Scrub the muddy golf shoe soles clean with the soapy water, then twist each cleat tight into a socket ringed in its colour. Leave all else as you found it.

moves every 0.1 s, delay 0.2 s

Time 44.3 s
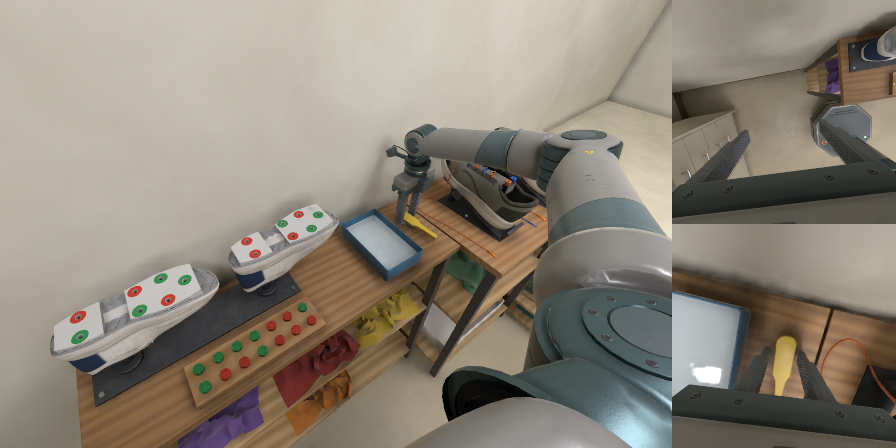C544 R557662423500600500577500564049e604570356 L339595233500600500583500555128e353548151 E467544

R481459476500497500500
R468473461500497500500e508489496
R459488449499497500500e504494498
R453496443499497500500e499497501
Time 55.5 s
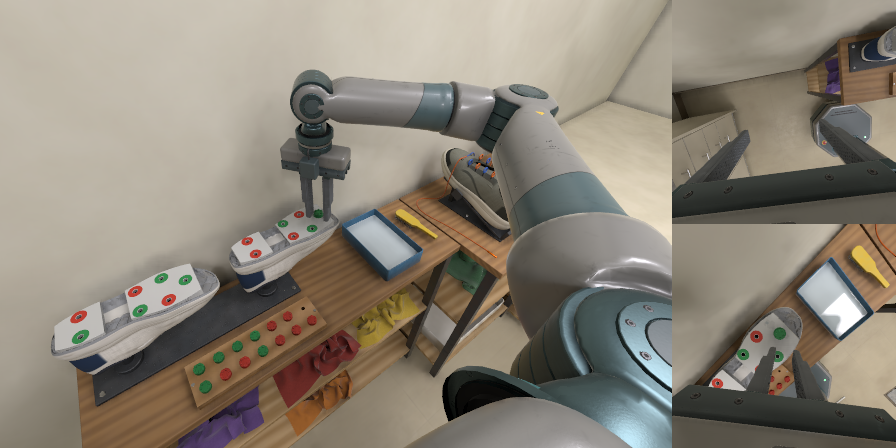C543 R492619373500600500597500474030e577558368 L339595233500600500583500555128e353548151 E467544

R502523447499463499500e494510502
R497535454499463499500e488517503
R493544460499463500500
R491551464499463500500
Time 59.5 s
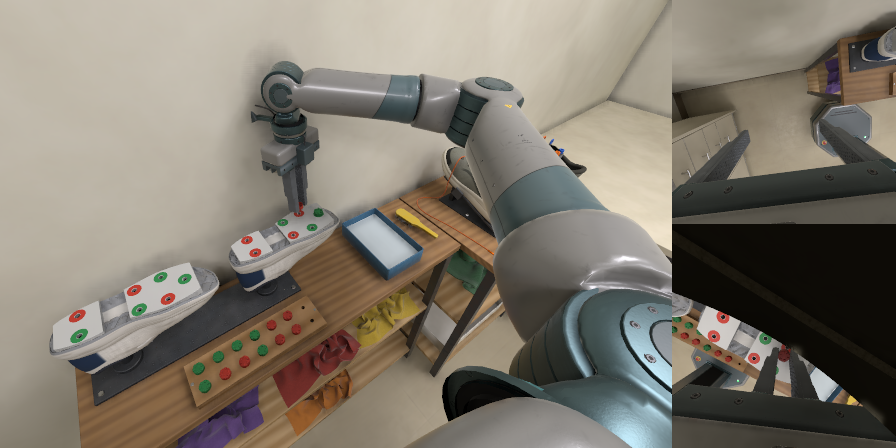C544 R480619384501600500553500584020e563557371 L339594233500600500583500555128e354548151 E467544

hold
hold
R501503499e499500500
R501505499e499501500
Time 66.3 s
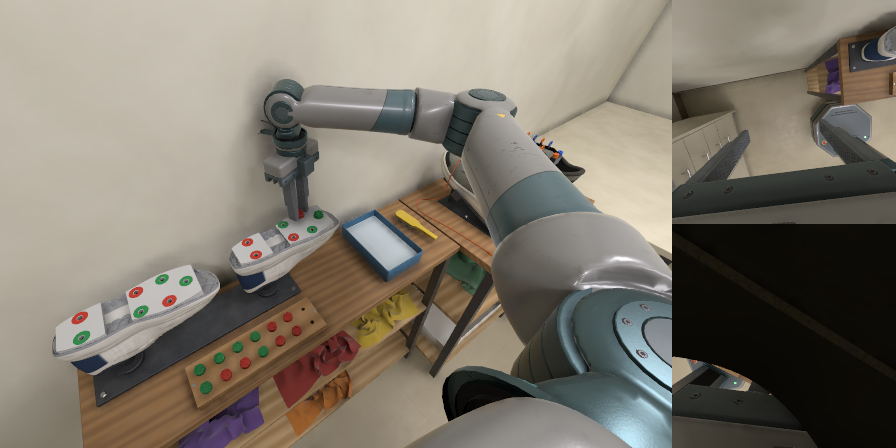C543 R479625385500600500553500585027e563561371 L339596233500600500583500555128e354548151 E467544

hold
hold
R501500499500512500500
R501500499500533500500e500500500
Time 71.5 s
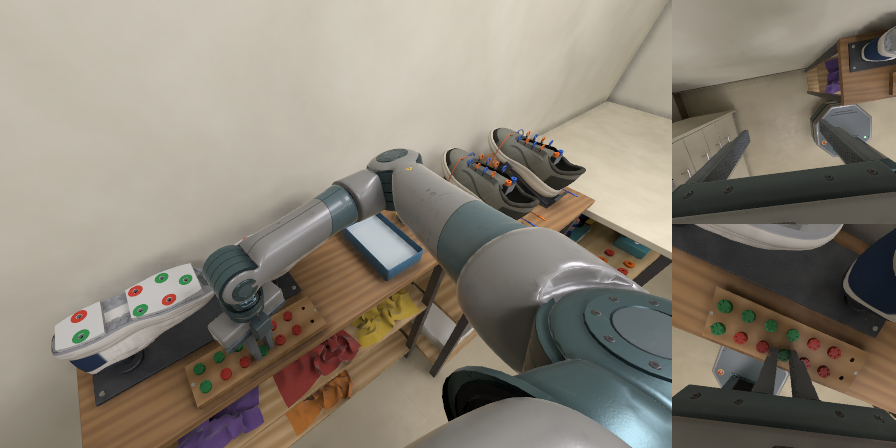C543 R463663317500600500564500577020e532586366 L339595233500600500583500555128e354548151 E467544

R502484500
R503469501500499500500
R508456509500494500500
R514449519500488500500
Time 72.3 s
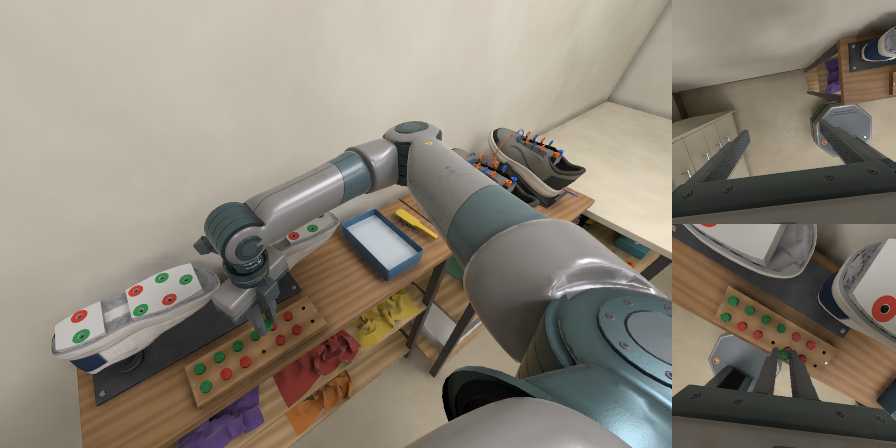C543 R469641326500600500549500587020e542570371 L339595233500600500583500555128e354548151 E467544

R531449545500473499500
R530452548500472499500
R527461554500473499500
R524472561500473500500
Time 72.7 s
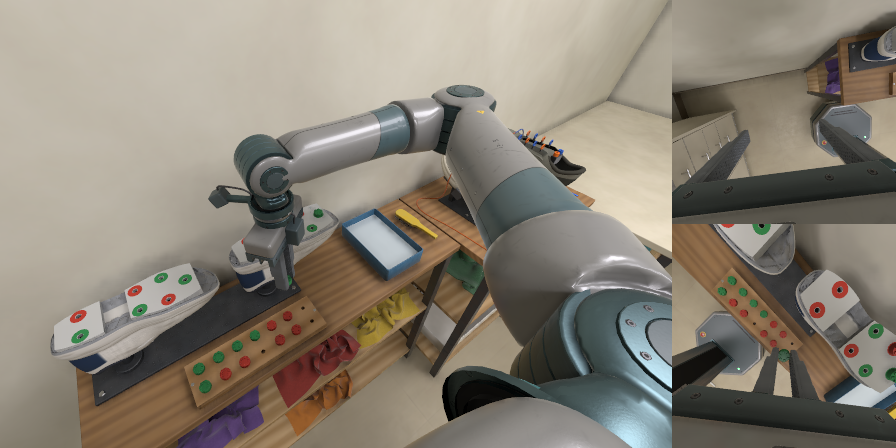C543 R479624342500600500520500598020e559557371 L339595233500600500583500555128e353548151 E467544

R520484568500474500500
R517493569501475500500
R513506555501480500500
R509516536502487500500
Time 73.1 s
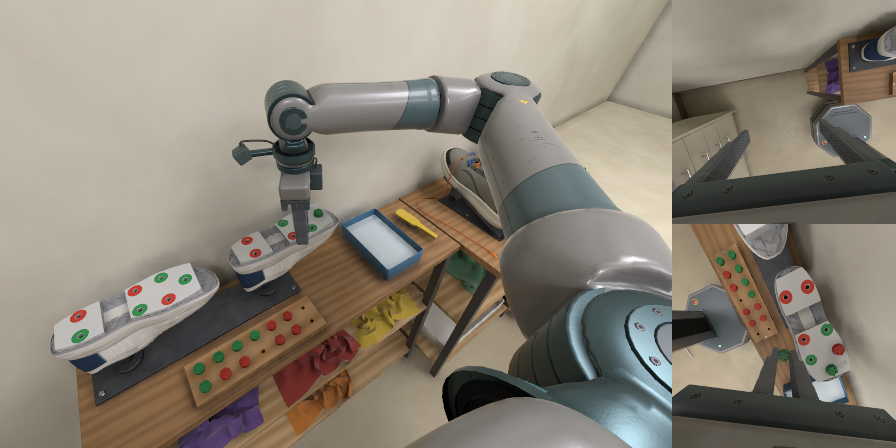C543 R485617361500600499493501600020e569554370 L339595233500600500583500555128e353548151 E467544

R505516518502493500500
R502510507
hold
hold
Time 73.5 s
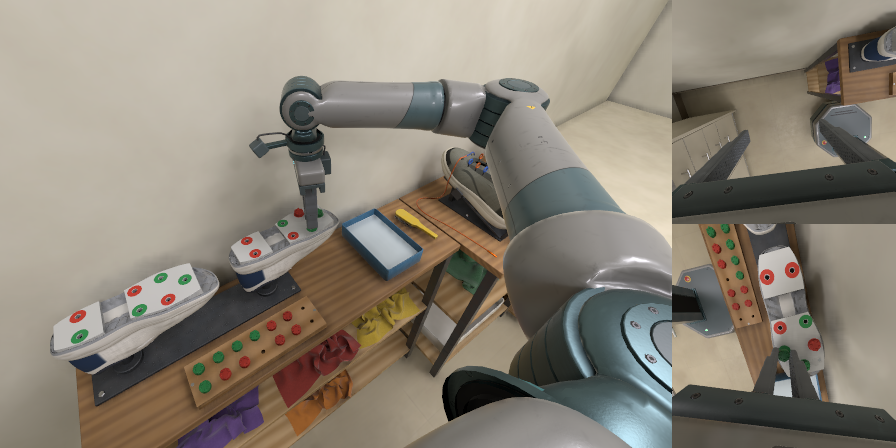C544 R488621373500600500477500597020e573556369 L339595233500600500583500555128e353548151 E467544

hold
hold
hold
R501502499
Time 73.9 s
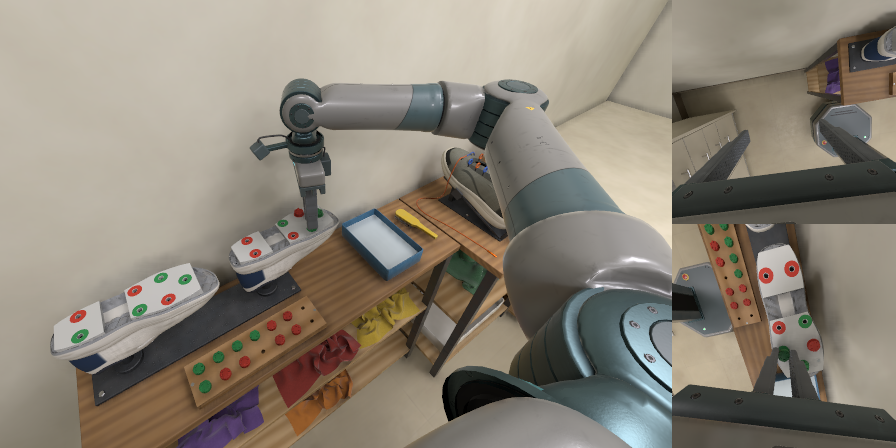C543 R488621373500600500477500597020e573557369 L339595233500600500583500555128e353548151 E467544

R501505498
R501506498
R501506499
R501504499
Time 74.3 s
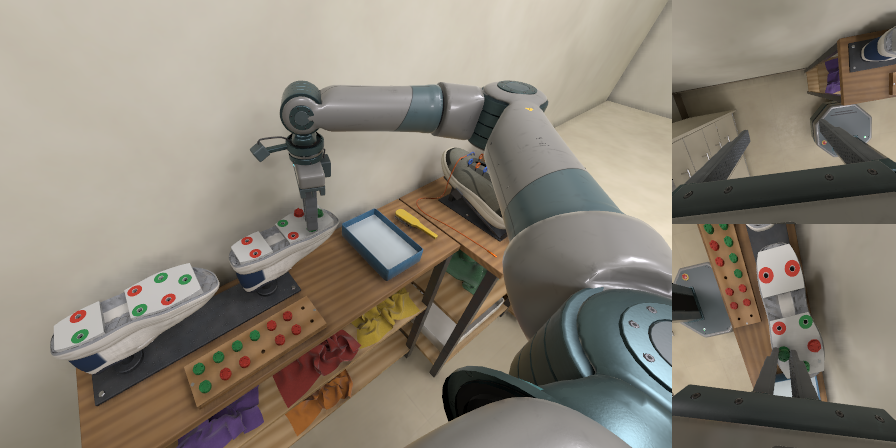C543 R488623373500600500477500597020e573557369 L339595233500600500583500555128e353548151 E467544

R501503500500504500500
R501502500500522500500e499497501
R501502500500543500500
R501502500500559500500
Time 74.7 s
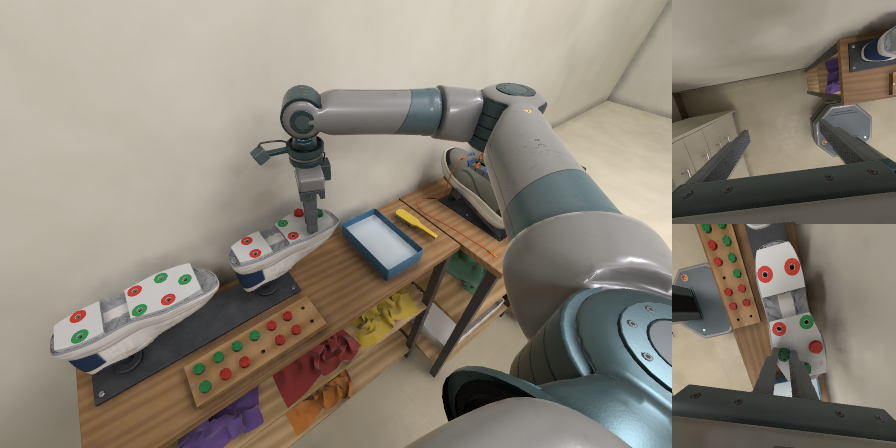C543 R488624373500600500484500599020e573557369 L339595233500600500583500555128e353548151 E467544

R501502500500565500500
R501501500500567500500
R501501500500568501500e498502500
R501501500500568500500
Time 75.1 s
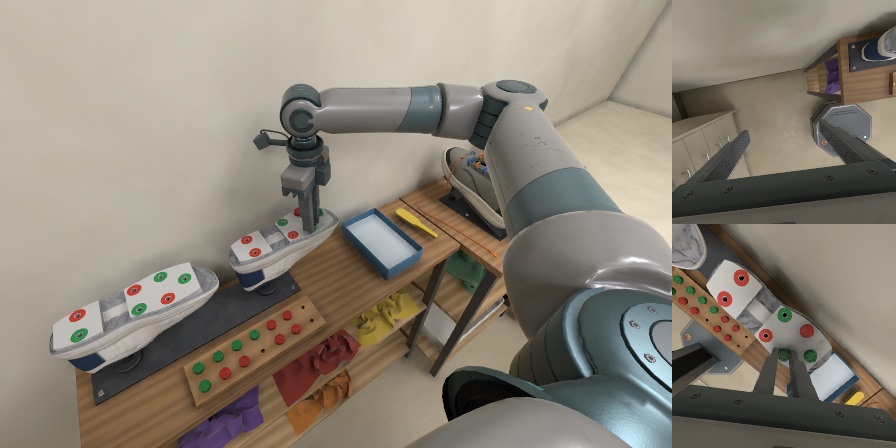C543 R488623373500600500552500585020e572557369 L339594233500600500583500555128e353548152 E467544

R501501499500568500500
R501501499500568500500e500501500
R501501499500568500500
R501501499500568500500
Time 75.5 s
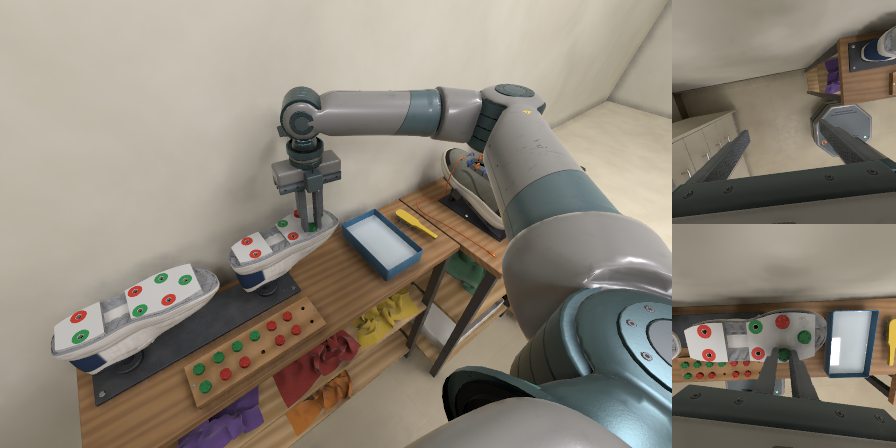C543 R488624373500600500595500532020e572558369 L339595233500600500583500555128e353548151 E467544

R501501499500564500500e499500501
R501501499500546500500
hold
hold
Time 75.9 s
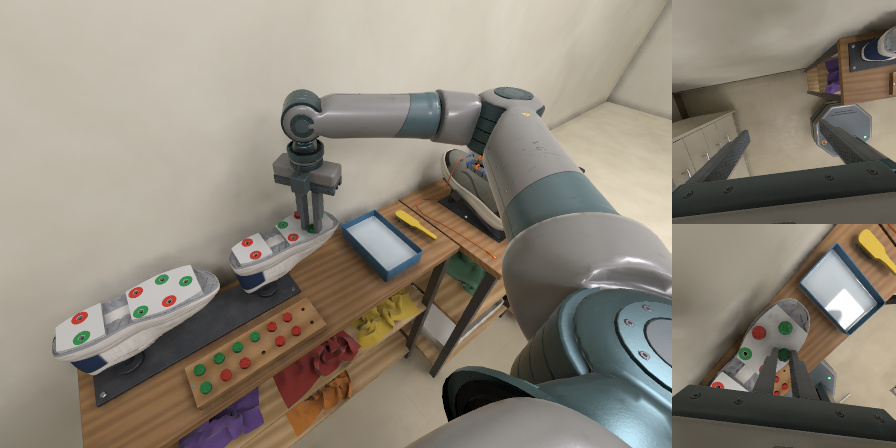C543 R488624373500600500588500453021e573558369 L339595233500600500583500555128e353548151 E467544

hold
hold
hold
R501500500501500500510
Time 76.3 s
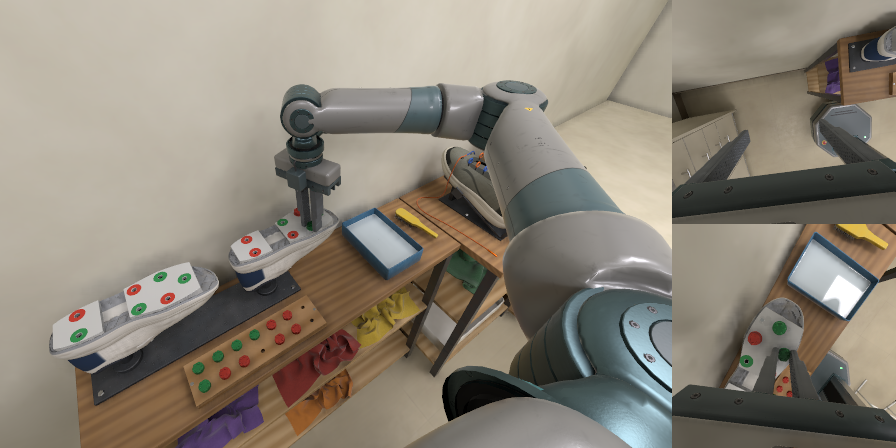C543 R488624373500600500584499446020e573557369 L339594233500600500583500555128e353548152 E467544

hold
hold
R501499500500500501500
R501492497500497501500
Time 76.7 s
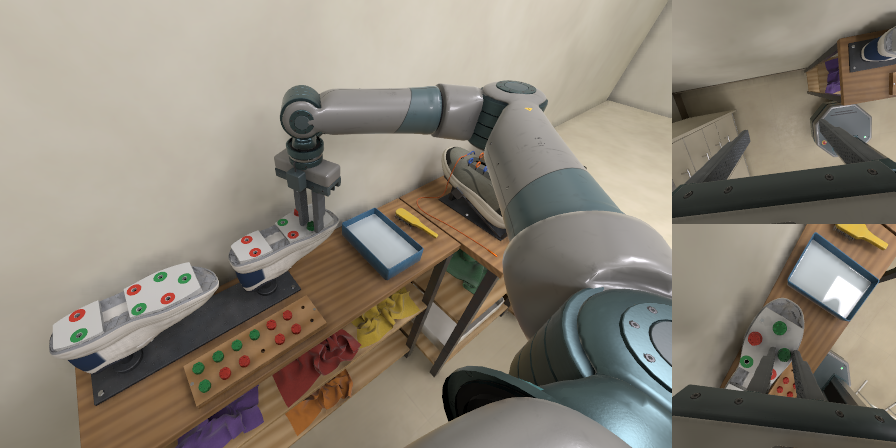C543 R488624373501600500584500446030e573557369 L339594233500600500583500555128e353548151 E467544

R500480494500491500500
R498476481500482500500
R494482462500473500500
R490494445500467500500
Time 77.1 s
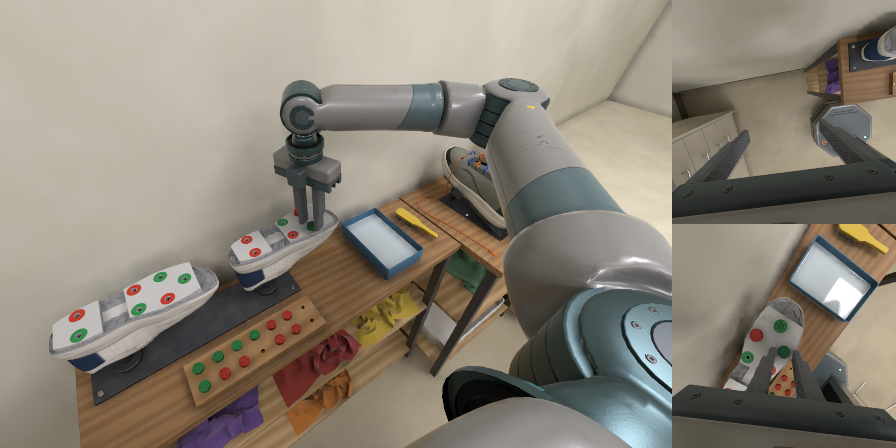C544 R488620372500600500587500451030e573556369 L339594233500600500583500555128e353548151 E467544

R487503436500464500500
R483512439499463500500
R478521447499463500500e462509505
R473531457499463500500
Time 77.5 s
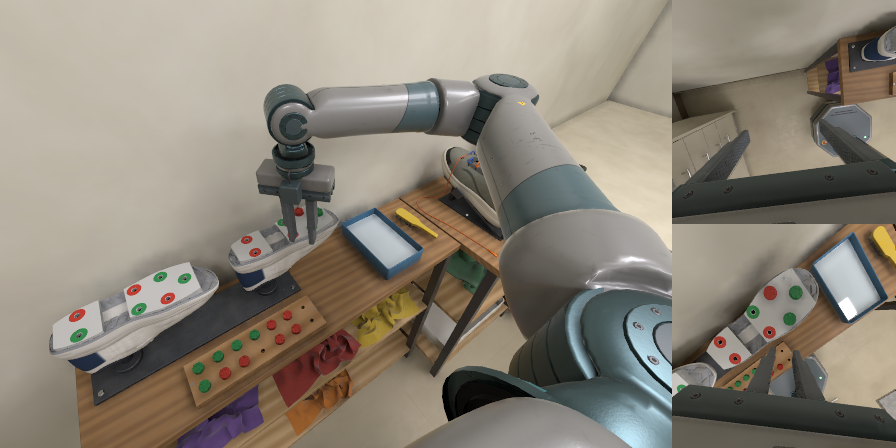C543 R483619352500600501600500492030e566555371 L339594233500600500583500555128e353548152 E467544

R468540464499463500500
R465545467499463500500
R463547468500463500500
R464546469500464500500
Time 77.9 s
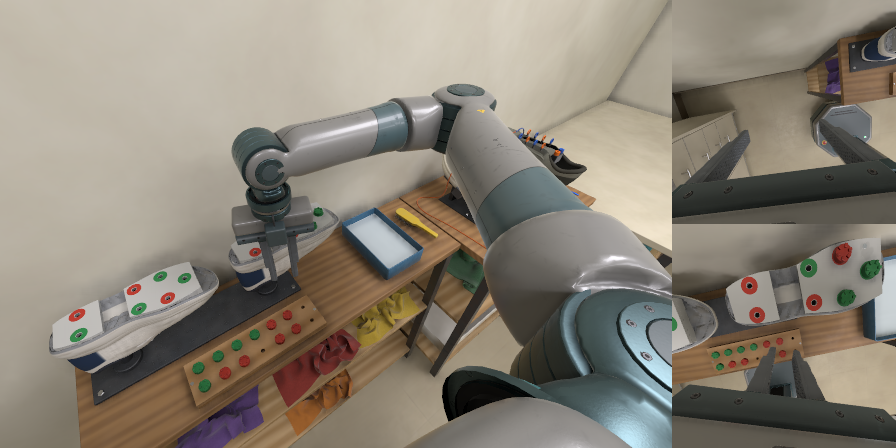C543 R474629340500600500595500530030e555559372 L339594233500600500583500555128e353548152 E467544

R465545470500464501500
R472544475500469501500
R480543482500479501500
R489541489e484524493
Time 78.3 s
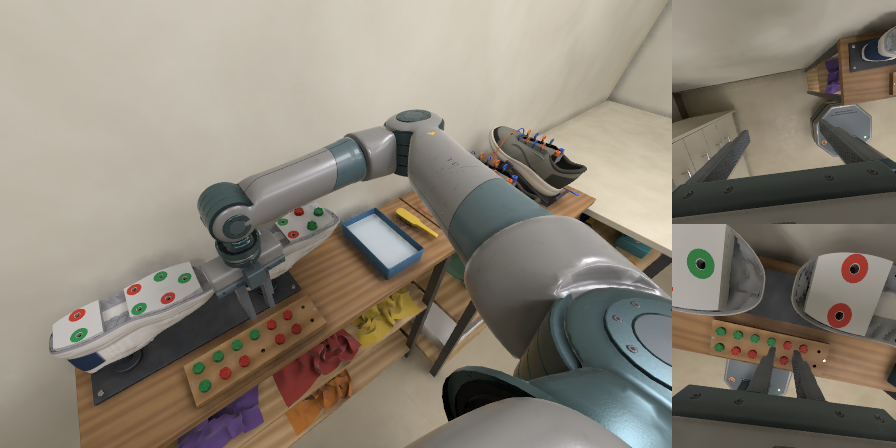C543 R460647328501600500571500570030e534572370 L339594233500600500583500555128e354548152 E467544

R496537495500496501500
R499528498
hold
R501506499
